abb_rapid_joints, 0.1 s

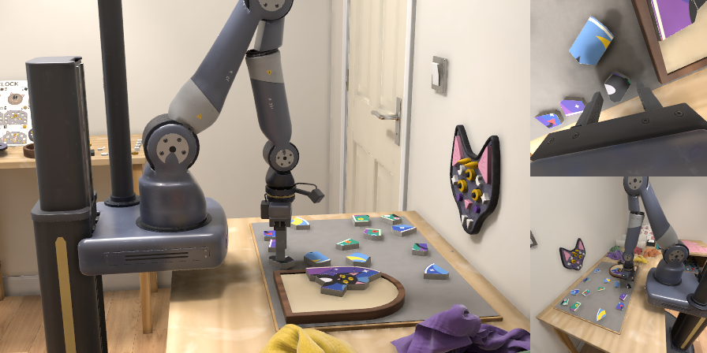R joints -5 40 130 0 10 17, 300 22 50, 0 0 -100, -20 -98 0, 61. Torso joints 537. Base. Camera 89 -1400 611, 12 96 -26, 99 -13 -1
MoveAbsJ [-5.2,40.2,129.9,-0.1,9.9,16.7], vmax, fine, tool0;
g_MoveTo 60.9;
Set_torso [537.4];
Set_base [0.0,0.0,0.0];

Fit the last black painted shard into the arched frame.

MoveAbsJ [-5.2,42.3,129.6,0.0,8.1,16.6], vmax, fine, tool0;
Set_base [-0.2,0.0,0.0];
